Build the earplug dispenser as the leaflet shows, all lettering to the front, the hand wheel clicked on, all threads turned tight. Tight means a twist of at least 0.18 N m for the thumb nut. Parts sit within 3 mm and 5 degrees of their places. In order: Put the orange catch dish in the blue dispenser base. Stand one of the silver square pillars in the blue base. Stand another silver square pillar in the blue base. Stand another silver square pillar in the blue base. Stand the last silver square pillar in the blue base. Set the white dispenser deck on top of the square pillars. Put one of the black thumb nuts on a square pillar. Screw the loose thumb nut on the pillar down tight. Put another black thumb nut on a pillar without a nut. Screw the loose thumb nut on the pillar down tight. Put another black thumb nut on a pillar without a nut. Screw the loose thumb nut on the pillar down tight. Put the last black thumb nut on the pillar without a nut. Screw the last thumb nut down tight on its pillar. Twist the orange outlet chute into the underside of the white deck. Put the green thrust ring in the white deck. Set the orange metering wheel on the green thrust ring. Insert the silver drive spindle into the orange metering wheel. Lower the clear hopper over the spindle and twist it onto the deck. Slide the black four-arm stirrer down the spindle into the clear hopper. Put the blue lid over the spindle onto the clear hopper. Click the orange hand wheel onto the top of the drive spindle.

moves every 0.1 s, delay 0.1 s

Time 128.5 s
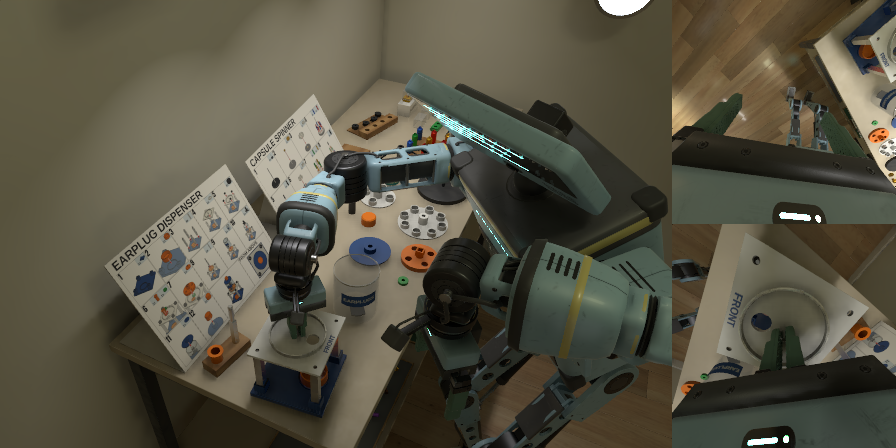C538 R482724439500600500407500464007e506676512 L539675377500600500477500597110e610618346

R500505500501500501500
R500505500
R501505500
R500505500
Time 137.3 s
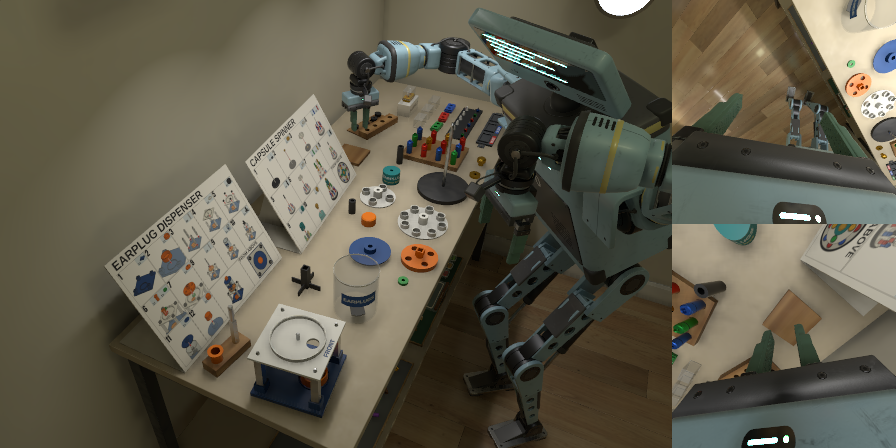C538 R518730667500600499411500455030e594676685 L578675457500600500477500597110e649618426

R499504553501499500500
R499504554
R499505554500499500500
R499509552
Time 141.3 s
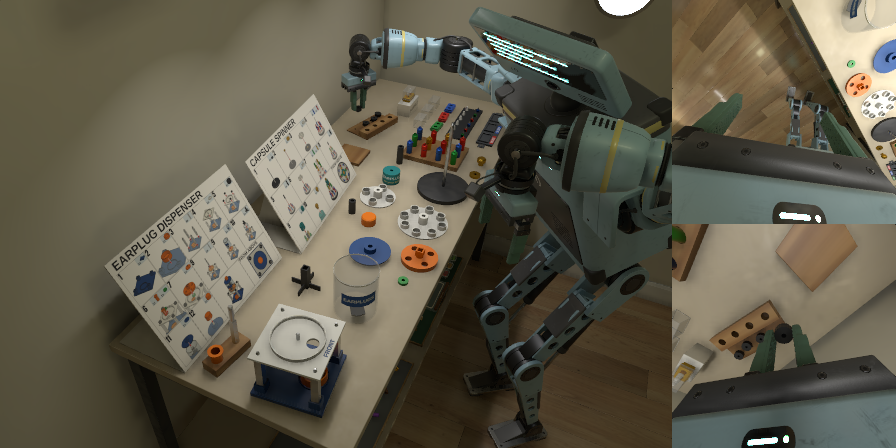C538 R518729690500600501414501449024e596675686 L578675457500600500477500597110e649618426

R504497445499497500500
R504497445499497499500
R505497446499497499500
R504497445499497500500
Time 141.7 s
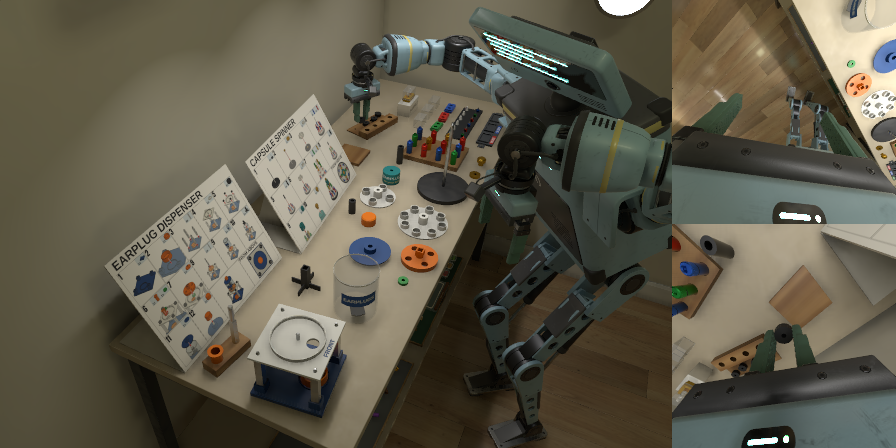C538 R521728667500600501417500444024e595676686 L578675457500600500477500597110e649618426

R504497446500497500500
R504497446500496499500e482498493
R504497446499496499500e480499490
R503496446499497500500e479501489
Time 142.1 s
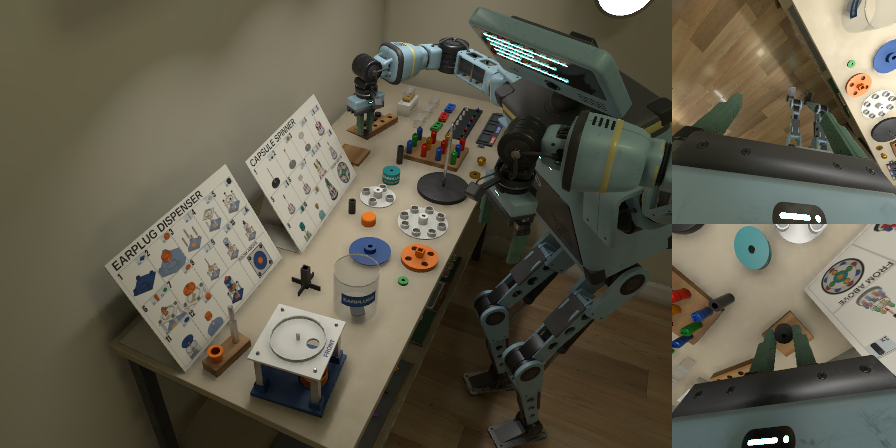C538 R523727647500600501419501441024e590676683 L578675457500600500477500597110e649618426

R505498446500497500500
R504496445500497500500
R504496446499497500500
R504496446499496500500
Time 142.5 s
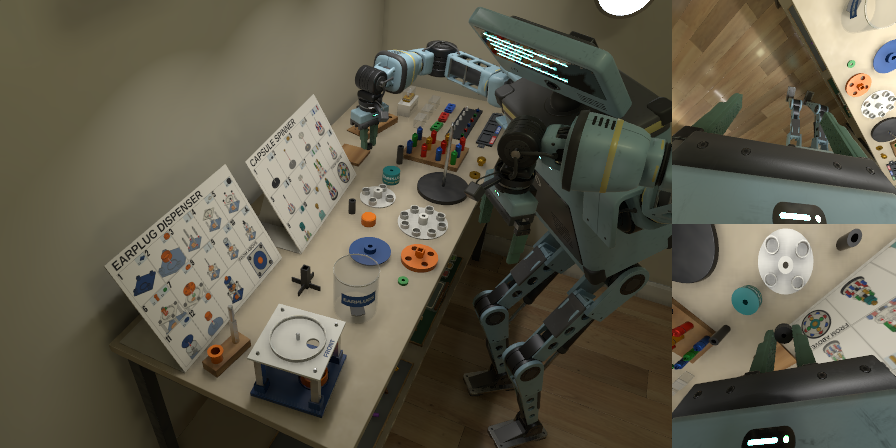C538 R525725620500600501422500437024e576677675 L578675457500600500477500597110e649617426

R504496446500496500500e468500472
R504496446500497500500e468498469
R504496446500497500500e470499468
R504497447500497500500e471500465
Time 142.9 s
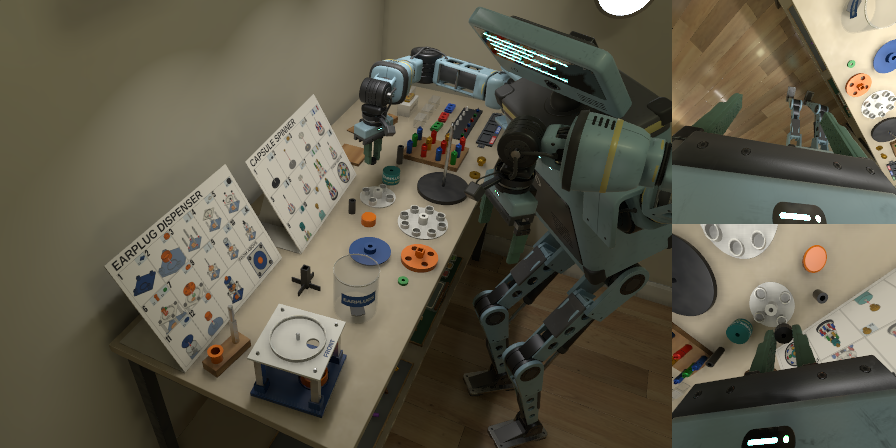C538 R527723597500600501426500433024e563677661 L578675457500600500477500597110e649618426

R504497447499497500500
R504496447499497500500
R504496449500497500500
R504497454500497500500
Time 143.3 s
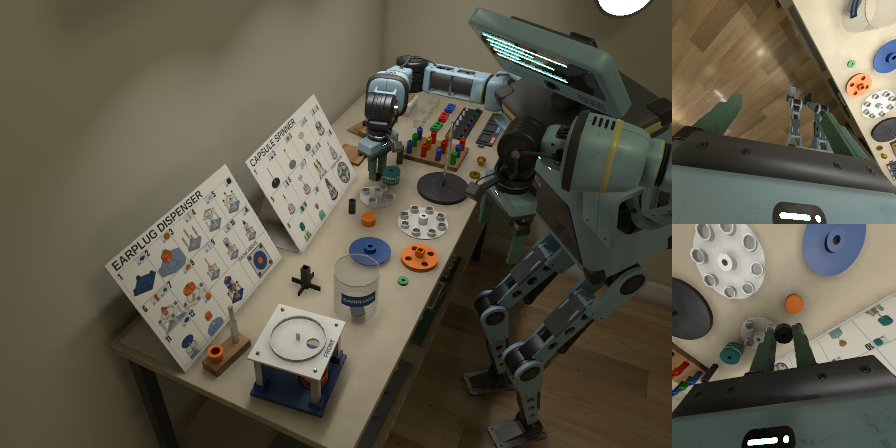C538 R529721574500600500429500430024e552677644 L578675457500600500477500597110e649618426

R503498466
R501498479499499500500
R501499490499499500500
hold
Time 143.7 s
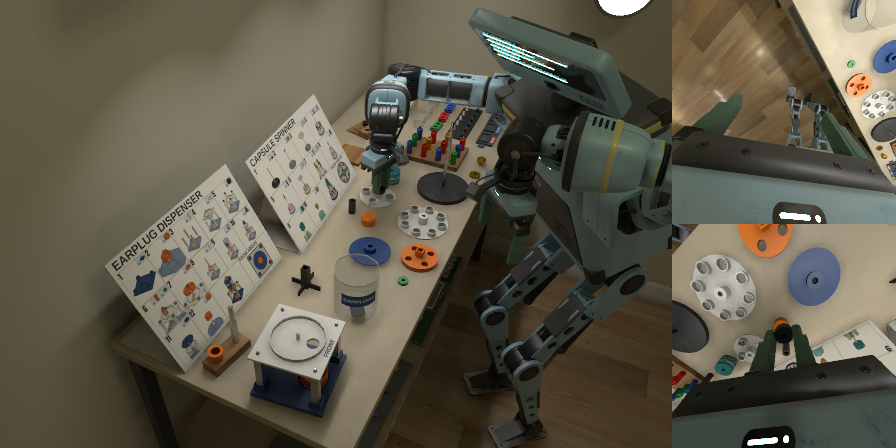C538 R530720561501600500431501428024e548677635 L578675457500600500477500597110e649618426

R500500500
hold
hold
B502502500
B505506500
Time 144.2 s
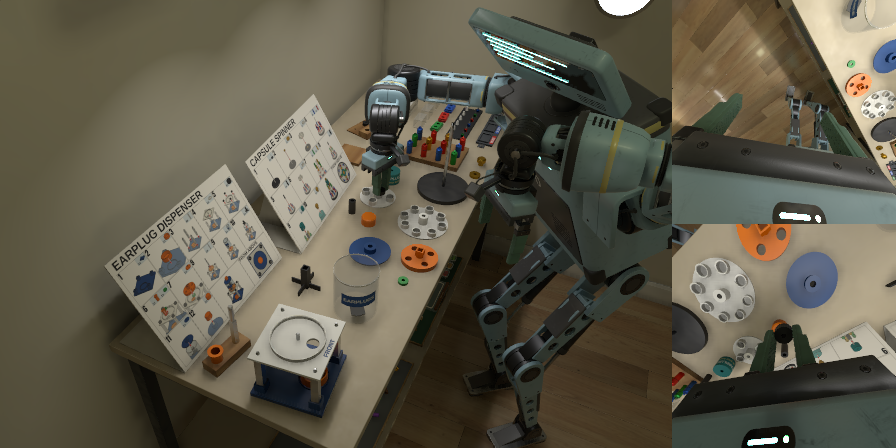C538 R530720560500600500431500428024e548677635 L578675457500600500477500597110e649618426

B509510500
B512514500
B515518500
B518522500
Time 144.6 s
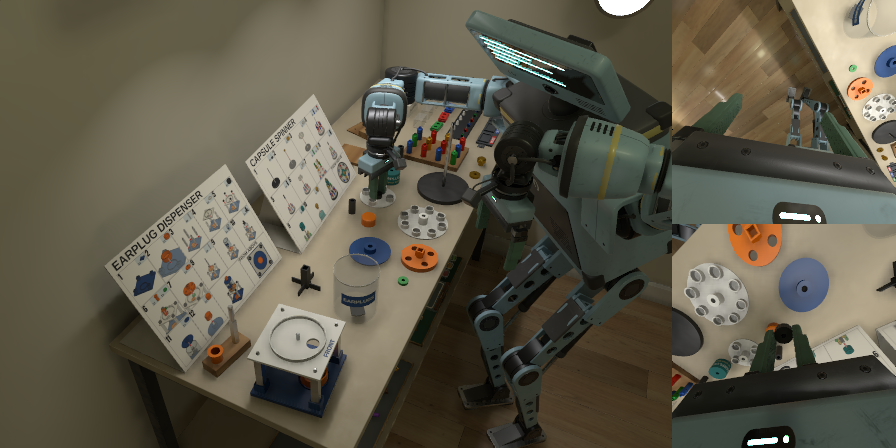C538 R527720554500600500431500428024e544677628 L575675450500600500477500597110e646618419

B521525500
B523528500
B526530501
B528533501
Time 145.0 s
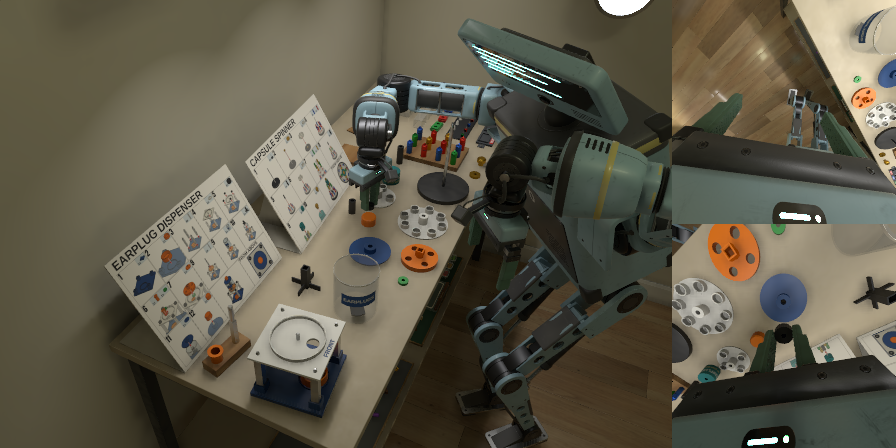C538 R520720540500600500431500428024e538677614 L568675436500600500477500597110e639618405

B529535500
B530536500
B532537500
B533538500
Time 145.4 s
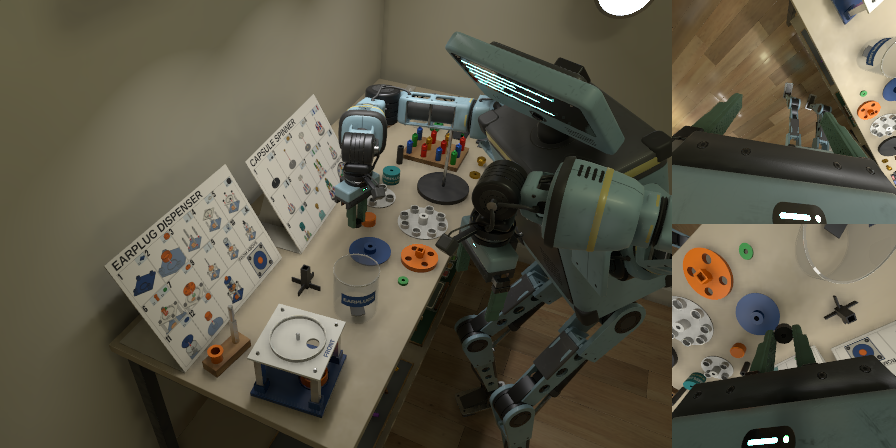C538 R511720521500600500431500427024e529677595 L559675418500600500476500597110e630618387

B533539500
B532538501
B531537501
B531536500
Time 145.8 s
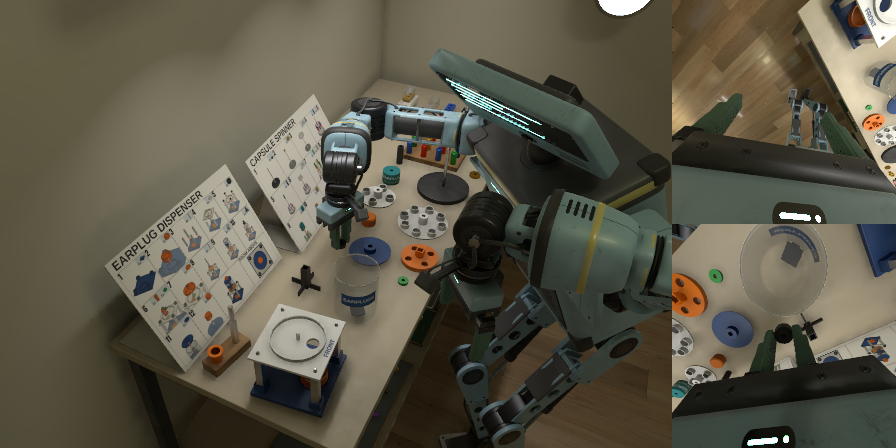C538 R501720501501600500431500427024e519677576 L549675398500600500476500597110e621618367

B530535500
B528533500
B526531500
B524529500
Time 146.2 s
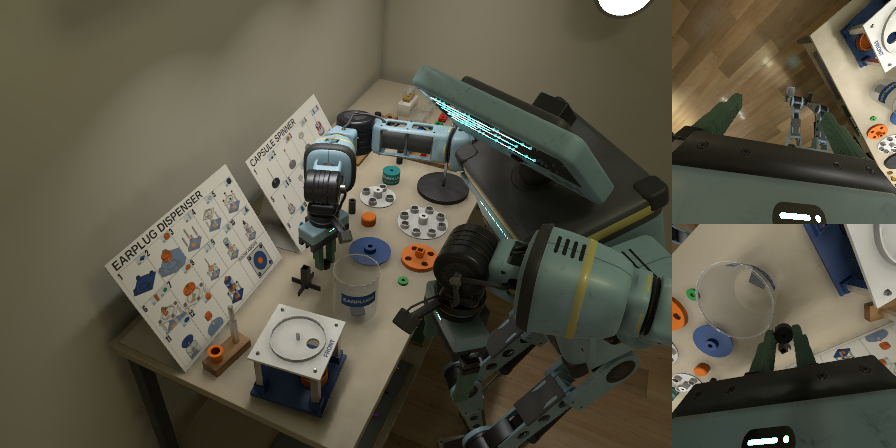C538 R493720484501600500431500427024e510677559 L541676381500600500476500597110e612618350

B521525500
B518521500
B515518500
B512514500
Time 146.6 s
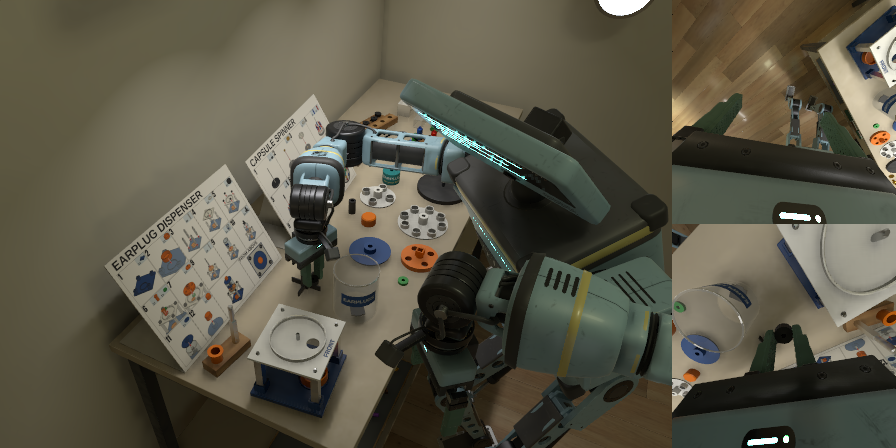C538 R487720473501600500431500427024e505677547 L535675369500600500476500597110e607618339

B509510500
B505506500
hold
hold
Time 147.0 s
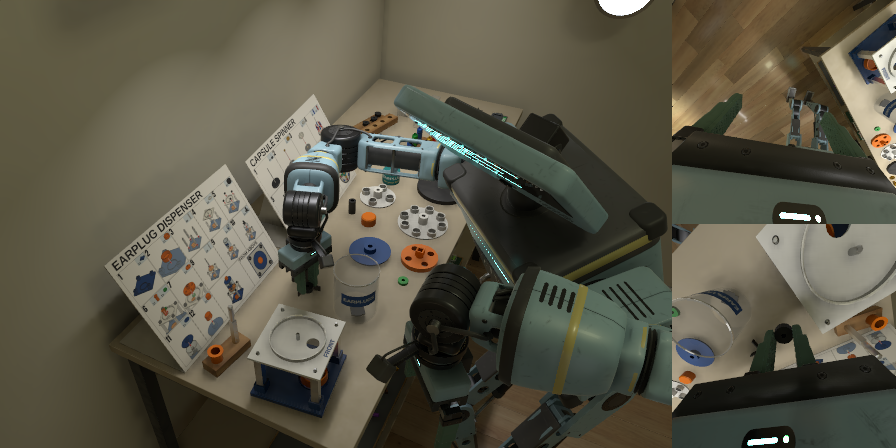C538 R485720469501600500431500427024e503677544 L533676366500600500476500597110e605618335

hold
hold
hold
R501498490
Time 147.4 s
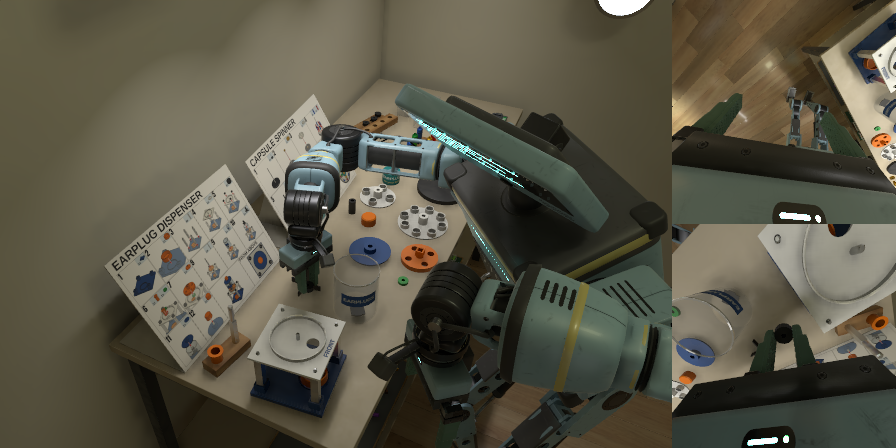C538 R486720470500600500431500427024e503677544 L534675366500600500476500597110e605618335

R502495480500499500500
R504492466500497501500
R505492456500497501500
R505494450500497501500
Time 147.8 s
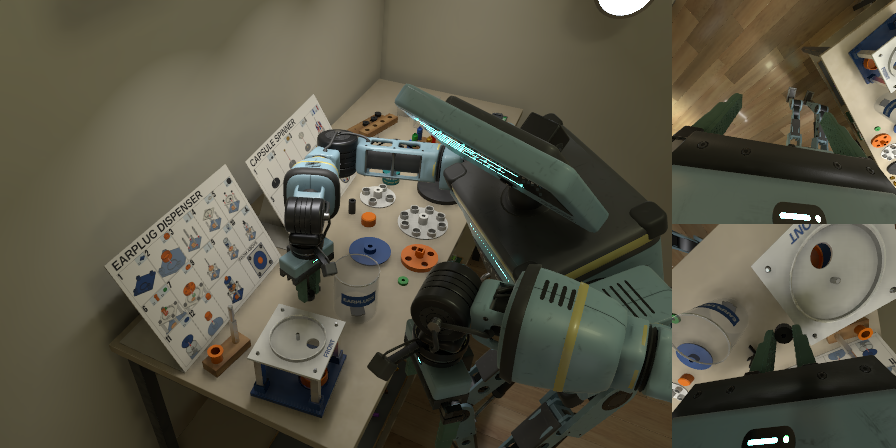C538 R487718459500600500433500426024e501676536 L534675366500600500476500597110e605618335

R505496450500497500500
R506497449500497500500
R506498450499497500500
R506499453499497501500
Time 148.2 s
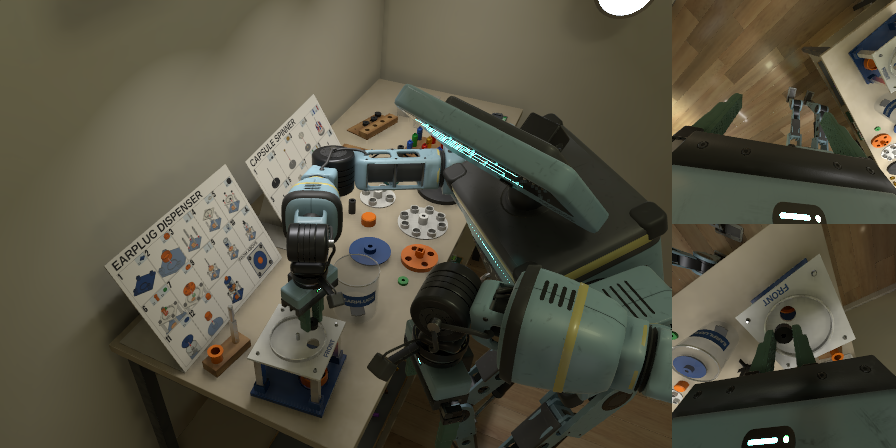C538 R490716434500600500437501422024e499674510 L534675366500600500476500597110e605618335

R505499458500497501500
R503499469
R502500481499499500500
R501500492
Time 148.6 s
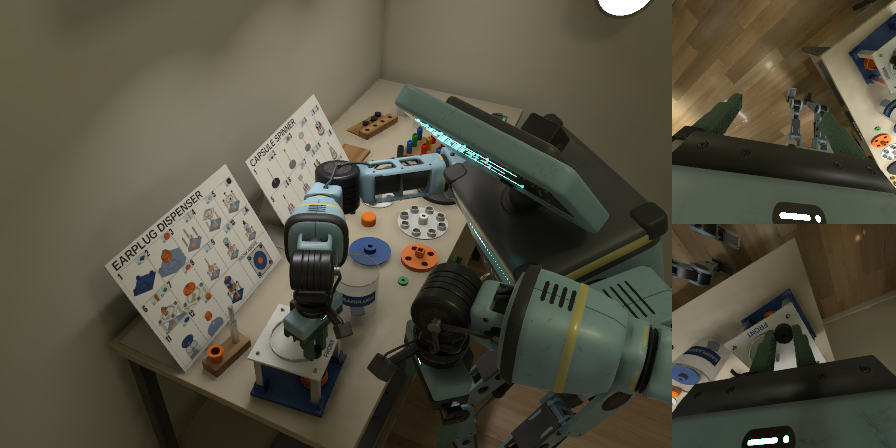C538 R492716421500600500439500421024e502673496 L534675366500600500476500597110e605618335

R500500498
hold
hold
R499508499
R498515499
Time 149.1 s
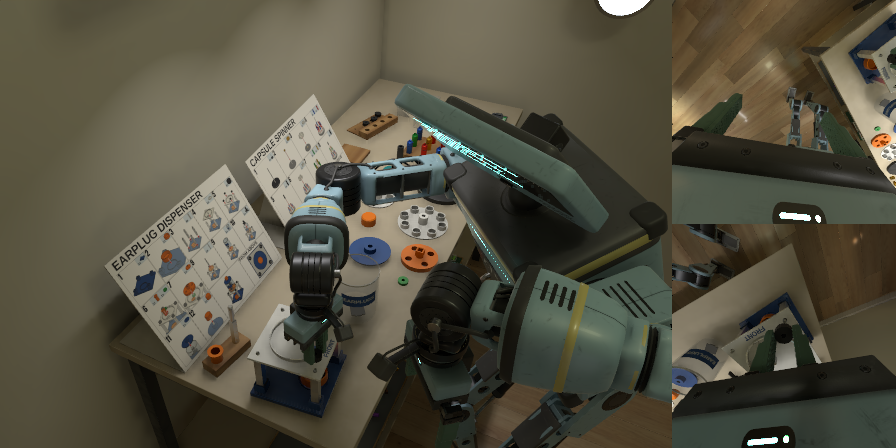C538 R492716420500600500439500421024e502673496 L534675366500600500476500597110e605618335

R499517499
R500514499
R500508500
R500503500
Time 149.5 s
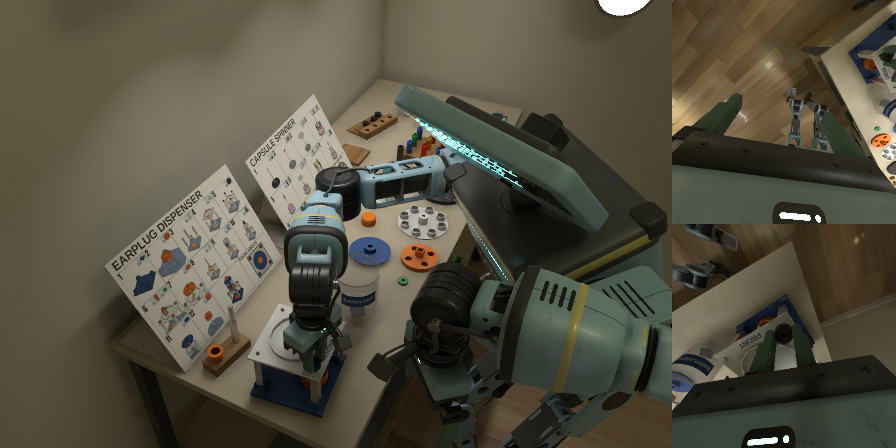C538 R491722419500600500439500421024e502676495 L534675366500600500476500597110e605618335

hold
R500500500
R500500500
R500502500
R500505500
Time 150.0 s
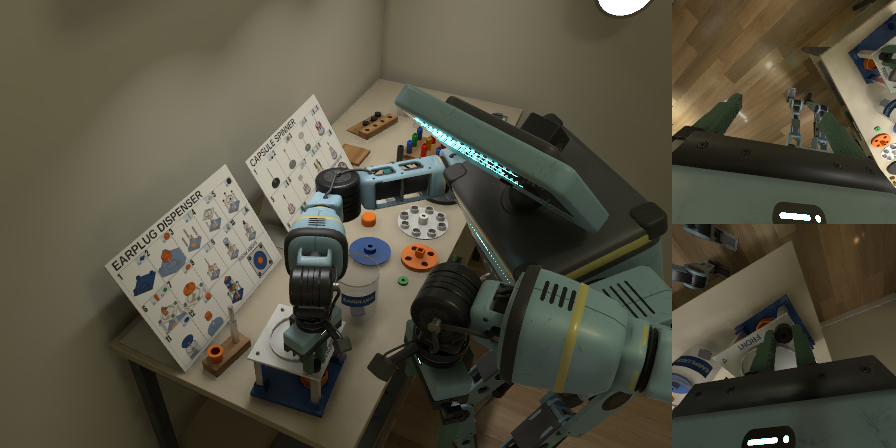C538 R491723419500600500439500421024e502677496 L534675366500600500476500597110e605618335

R500505500
R500500500
hold
hold
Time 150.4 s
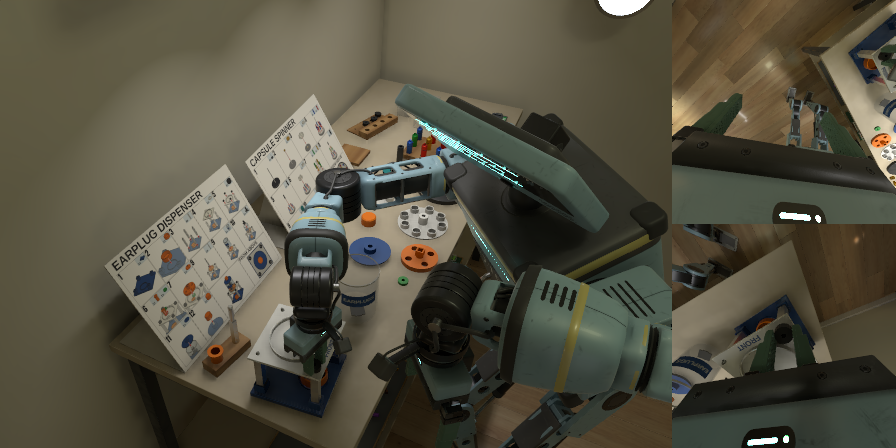C538 R491724419500600500439500421024e502677496 L534675366500600500476500597110e605618335

hold
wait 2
R500500500500521500500
R500500501501542500500
R500500501501550500500
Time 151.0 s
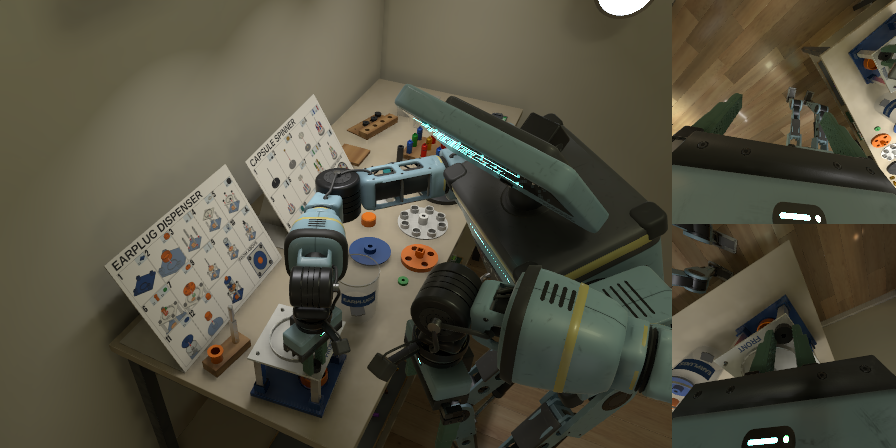C538 R491724419500600500424500435024e502677495 L534675366500600500476500597110e605618335

R500500500500551500500
R500500500500551500500
R500500500500551500500
R500500500500551500500
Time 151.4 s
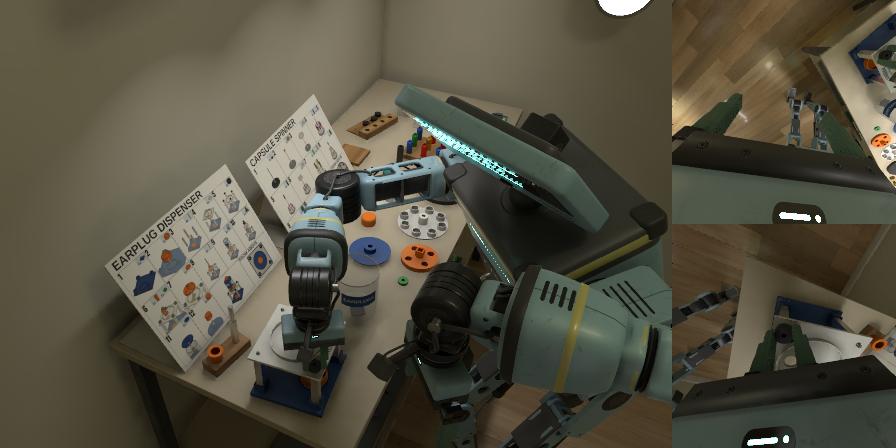C538 R491724420501600500400501505024e502678495 L534675366500600500476500597110e605618335

R500500500500551500500
R500500500500551500500
R500500500501550500500
R500501500501550500500
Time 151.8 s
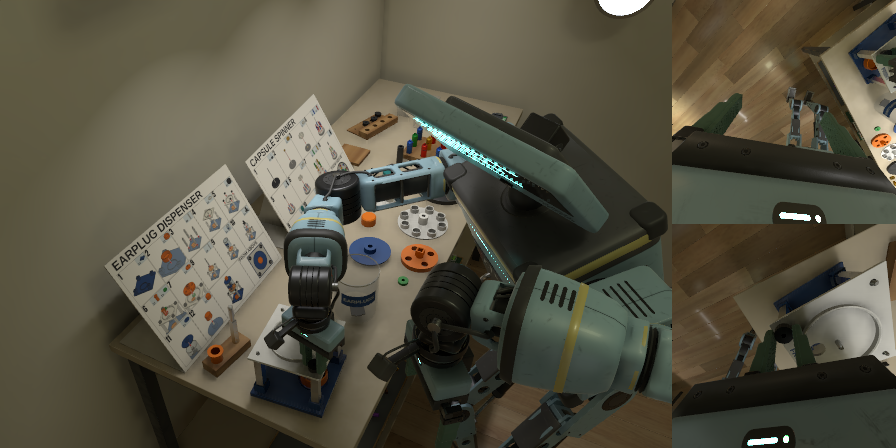C538 R491724420501600499431501573024e502679496 L534675366500600500476500597110e605618335

R500501499500551500500
R500501499500551500500
R500501500500551500500
R501501500500551500500
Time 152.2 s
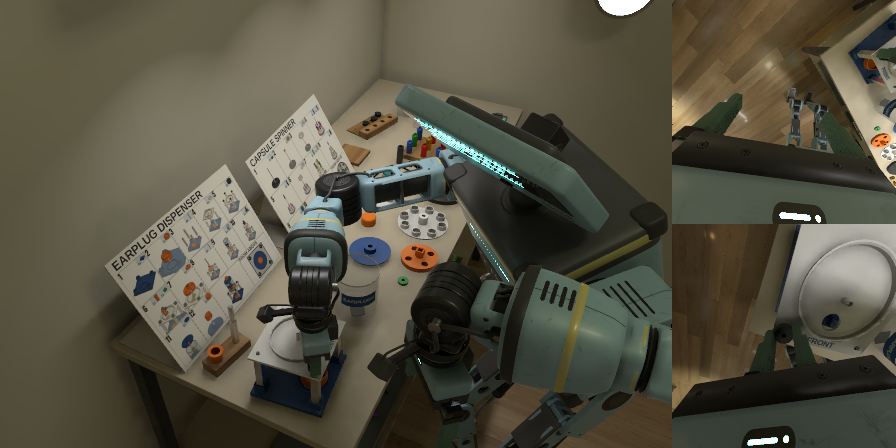C538 R491724419500600499500501600024e502680496 L534675366500600500476500597110e605618335

R500501500501551500500
R500501500501551500500
R500501500500551500500
R500501500500551500500
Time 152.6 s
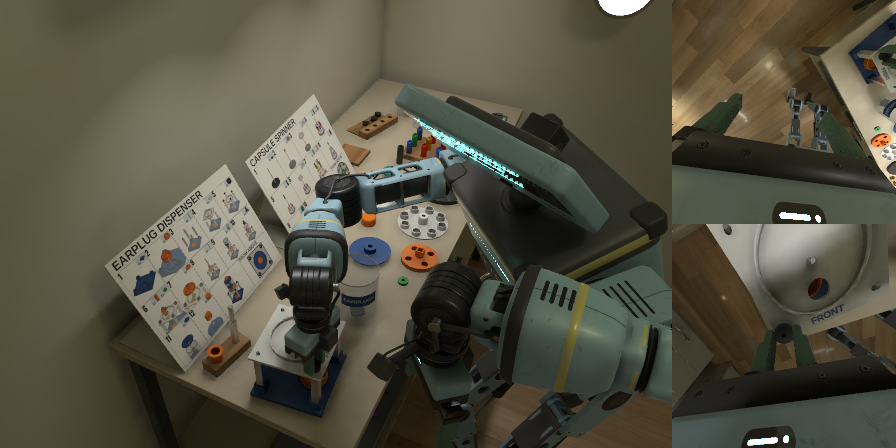C538 R491724419500600499562501579024e502681495 L534675366500600500476500597110e605618335

R500501500500548500510
R500501500500530500500
R500501500500511500500
hold
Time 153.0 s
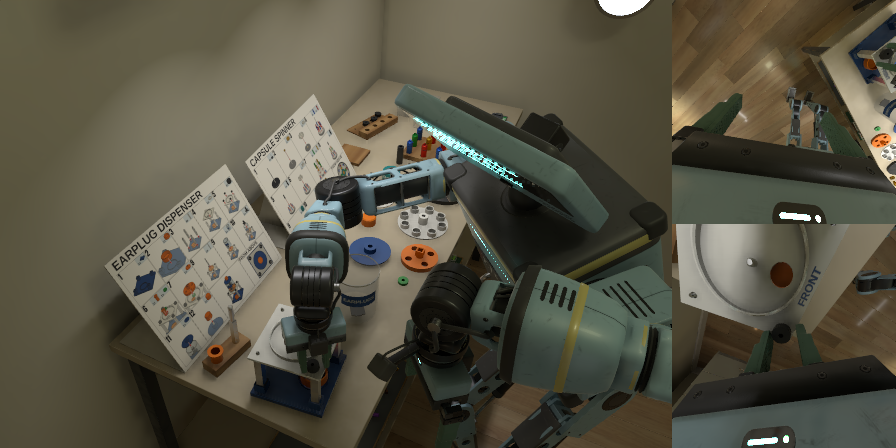C538 R491724420500600499597501525034e502682495 L534675366500600500476500597110e605618335

R500500500500496500500
R500500500500478500500
R500500500500459500500
R500500500500450500500
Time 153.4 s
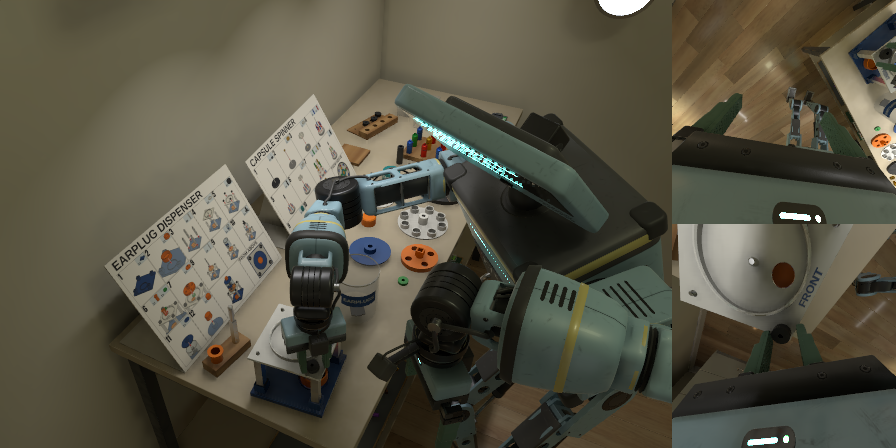C538 R491724420500600499593501538034e502682495 L534675366500600500476500597110e605618335

R500500500500448500500
R500500500500448500500
R500500500500448500500
R500500500500448500500
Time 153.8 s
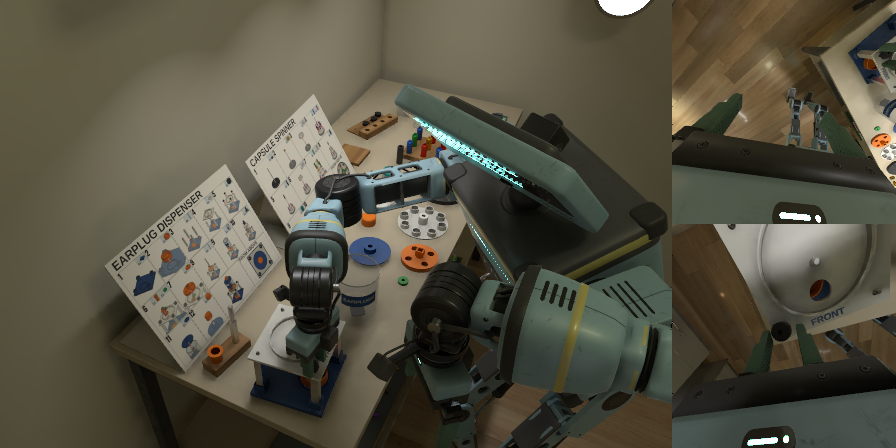C538 R491724420500600499541501591034e502680495 L534675366500600500476500597110e605618335

R500500500500448500500
R501500500499448500500
R501500500499448500500
R500500500500448500500
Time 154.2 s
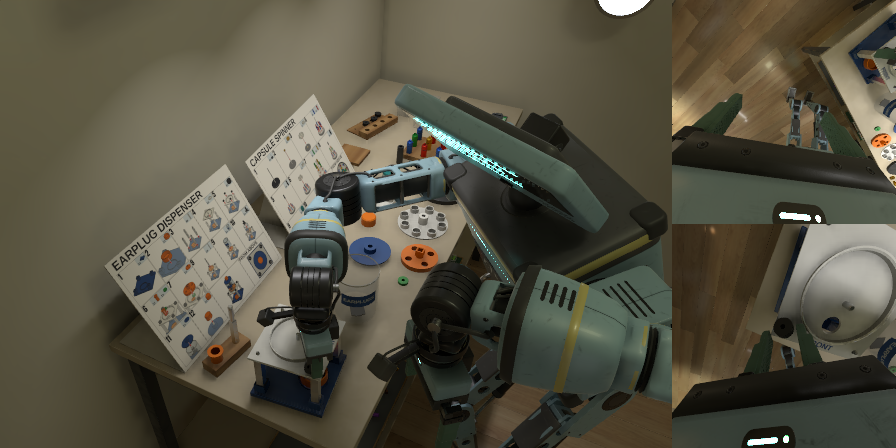C538 R492724420500600499466501594034e502679496 L534675366500600500476500597110e605618335

R500500500500448500500
R500500500500449500500
R500500500500448500500
R500500500500448500500
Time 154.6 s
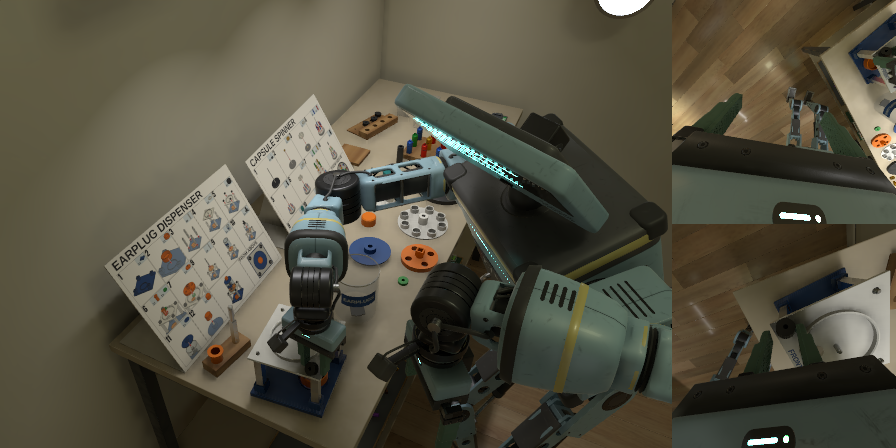C538 R492724420500600500410500543034e502678496 L534675366500600500476500597110e605618335

R500500500500448500500
R500500500500448500500
R500500500500448500500
R500501500500448500500
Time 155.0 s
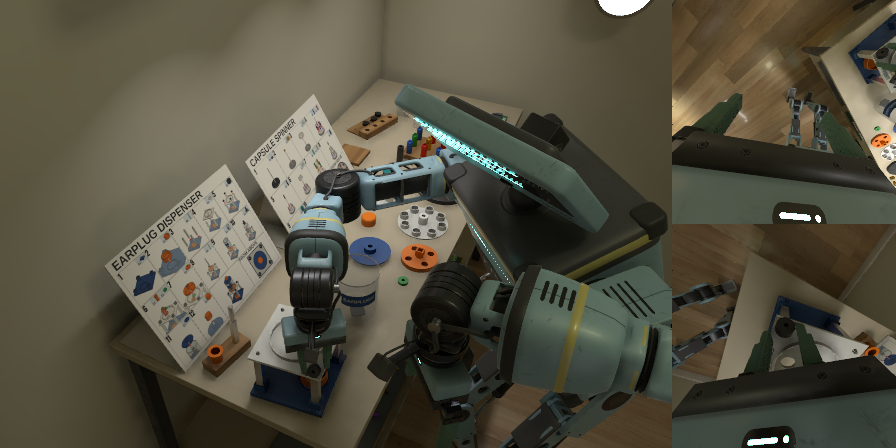C538 R492724420500600500406500467034e502677496 L534675366500600500476500597110e605618335

R500501501500448499500
R500500501500448499500
R500500500500449500500
R500500499499449500500
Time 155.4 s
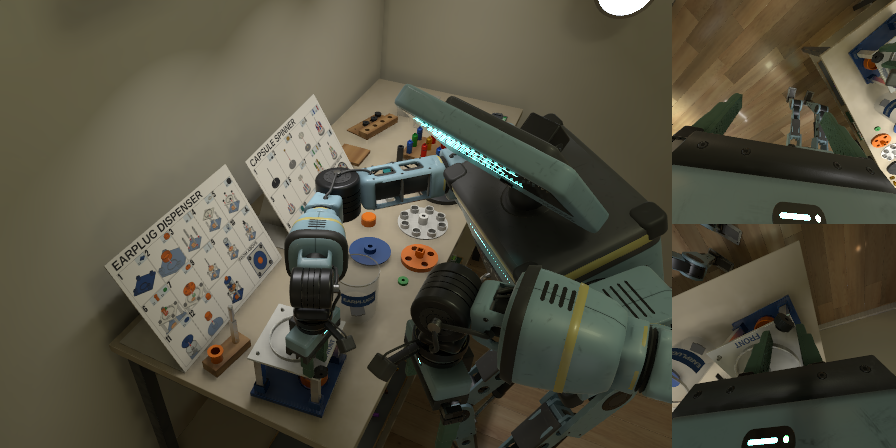C538 R492724420500600500464500407034e502677496 L534675366500600500476500597110e605618335

R500500500500451500500
R500500500500469500500
R500500500500489500500
hold
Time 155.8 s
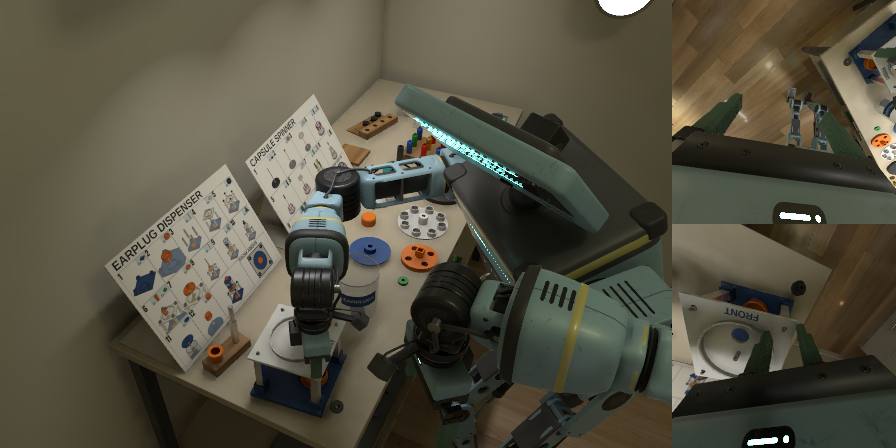C538 R492724420500600500518500402034e502676496 L534675366500600500476500597110e605618335

R500500500500500500480
hold
hold
hold
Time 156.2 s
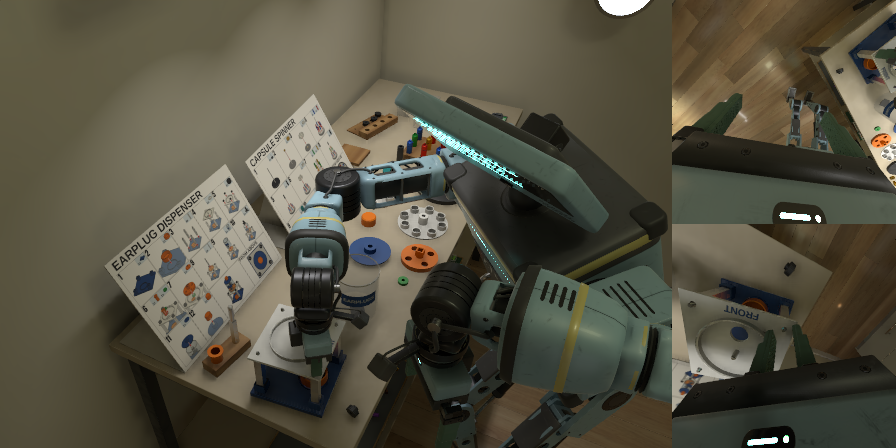C538 R492724420500600500520500402014e502676496 L534675366500600500476500597110e605618335

hold
hold
hold
hold
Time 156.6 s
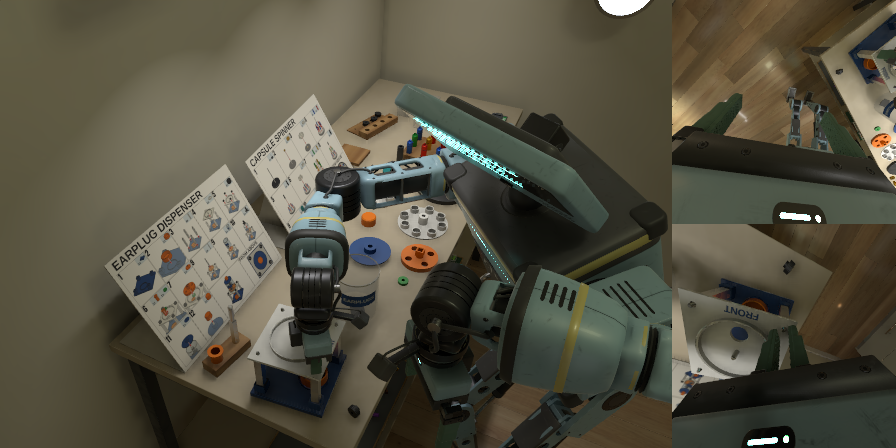C538 R492724420500600500520500402014e502676496 L534675366500600500476500597110e605618335

R500489500
R501479500500502500510
R503482500500509500500
R505494501500515500514
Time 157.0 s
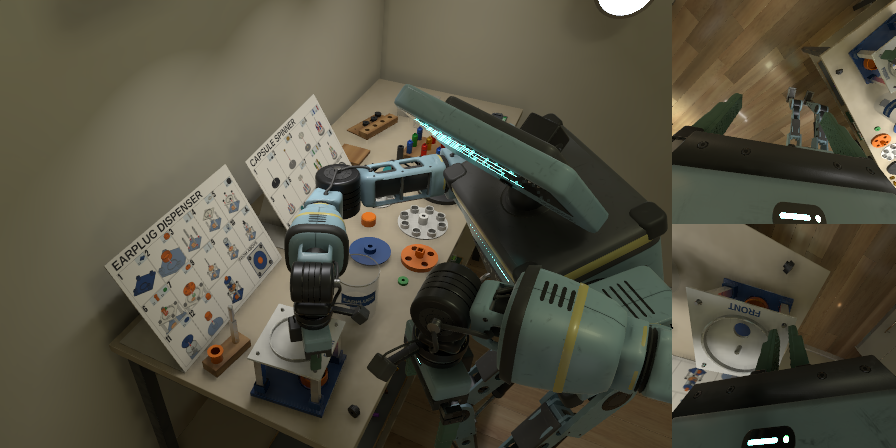C538 R492719420499600500517500401024e502673496 L534675366500600500476500597110e605618335

R505500500500518500500
R505503500500519500505
R507504500500519500500
R507503501500519500500
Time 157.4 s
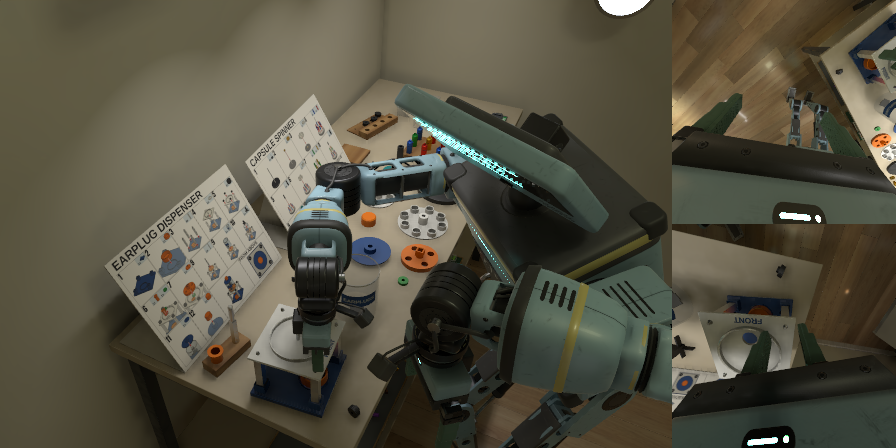C538 R494719420500600500490500400038e502674496 L534675366500600500476500597110e605618335

R506501501500519500500
R506500500500519499500
R506500500500519499500
R506501500500518500500
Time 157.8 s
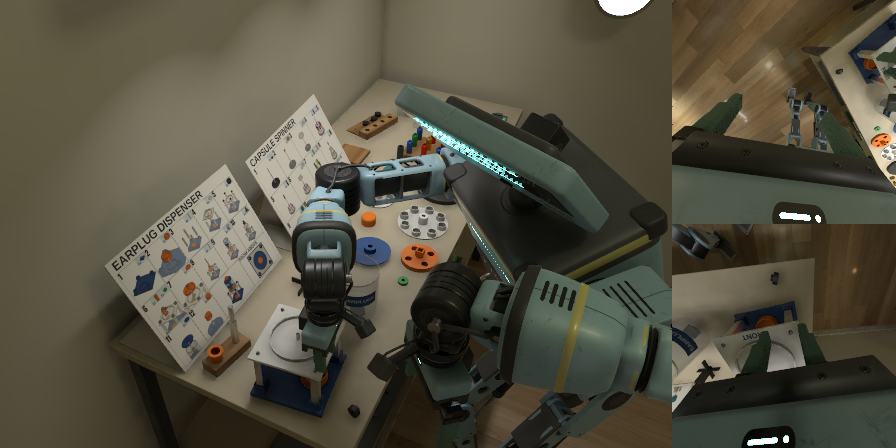C538 R497719420500600500462500407038e502674496 L534675366500600500476500597110e605618335

R506500500500518500500
R506500500500519500500
R506500500500519500500
R506501501500519500500
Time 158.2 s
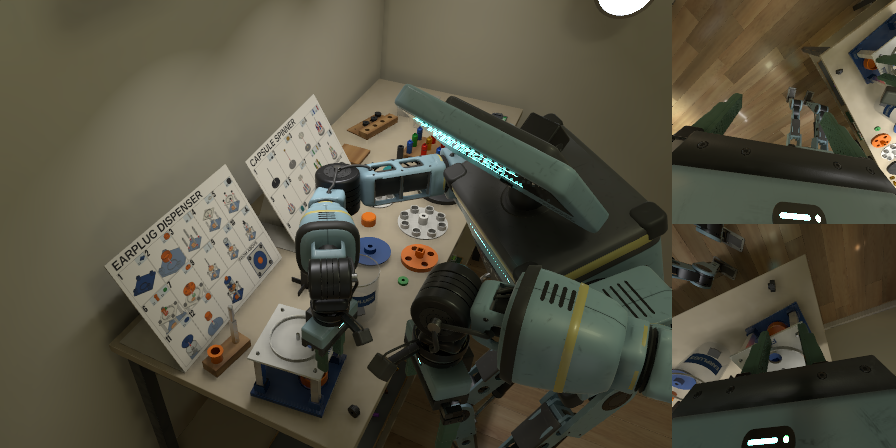C538 R499719420500600500441500419038e502675497 L534675366500600500476500597110e605618335

R506502501501519500500
R506502500501519500500
R506501499500518500500
R506501500500518500500
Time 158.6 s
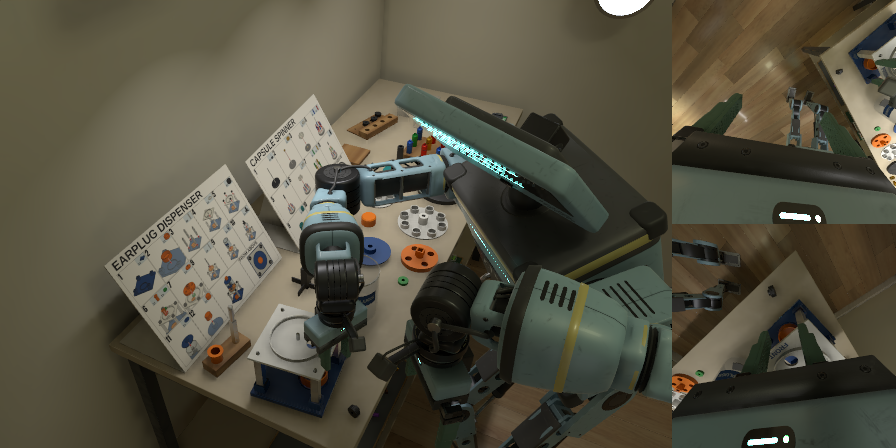C538 R502720420500600500418500442038e502675497 L534675366500600500476500597110e605618335

R506502501500519500500
R506502501500519500500
R506502500500519500500
R506502500500519500500
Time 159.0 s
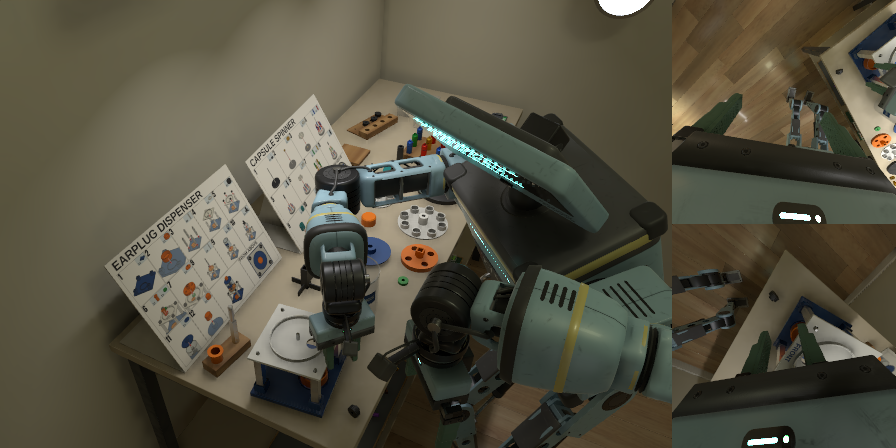C538 R505721420500600500407500464038e502676497 L534675366500600500476500597110e605618335

R507503500500519500500
R506504500500519500500
R506505500500518500500
R506505500500518500500
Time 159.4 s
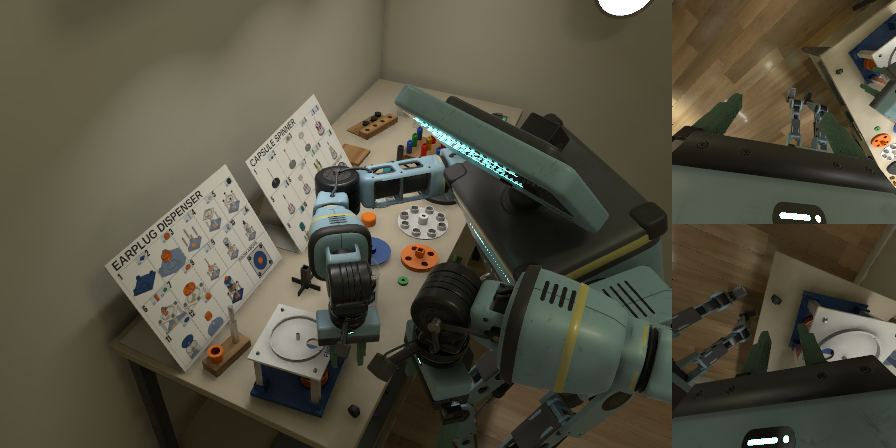C538 R508722420500600500400500496038e502677497 L534675366500600500476500597110e605618335

R506507500500519500500
R506509501500519500500
R506510501501519500500
R506511500500519500500
